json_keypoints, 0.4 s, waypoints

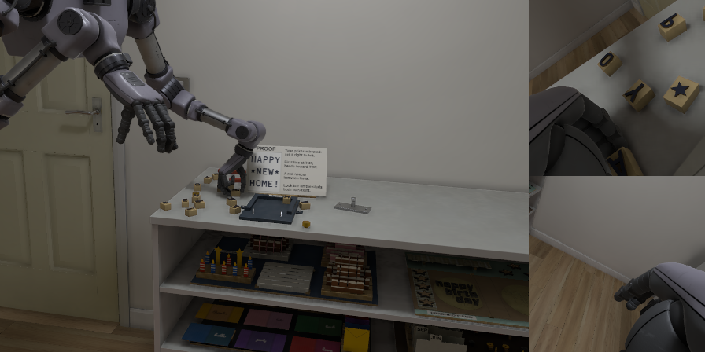R 430 -247 345, 0 0 -100, 100 0 0, 96, tips 15 -12 123, 26 105 124, 5 106 125, -16 106 122, -40 102 103. L 230 509 20, 21 9 -97, 90 37 23, 30, tips 15 -23 124, 22 -68 125, 5 -68 125, -11 -40 66, -27 -37 59. Base. Camera 1063 -1073 558, -40 88 -26, 90 42 4
{"right": {"points": [429.4, -247.1, 465.1, 371.8, -247.0, 344.9, 487.8, -246.9, 345.3], "thumb": [15.0, -12.0, 123.1], "index": [25.9, 105.4, 124.4], "middle": [5.0, 106.3, 125.3], "ring": [-16.1, 106.2, 121.7], "little": [-39.7, 102.0, 103.2]}, "left": {"points": [204.7, 498.6, 136.5, 252.3, 518.8, 25.4, 207.5, 500.2, 14.0], "thumb": [14.8, -23.0, 123.9], "index": [22.3, -67.8, 125.3], "middle": [5.0, -67.8, 125.1], "ring": [-11.3, -40.1, 65.8], "little": [-27.0, -37.3, 59.2]}, "base": [0.0, 0.0, 0.000]}

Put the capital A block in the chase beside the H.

{"left": {"points": [228.0, 492.6, 150.9, 264.4, 516.1, 37.8, 237.4, 499.0, 30.3], "thumb": [15.8, -34.0, 122.9], "index": [22.4, -64.8, 124.7], "middle": [5.0, -61.8, 123.6], "ring": [-11.3, -40.2, 61.5], "little": [-27.0, -37.4, 54.9]}}
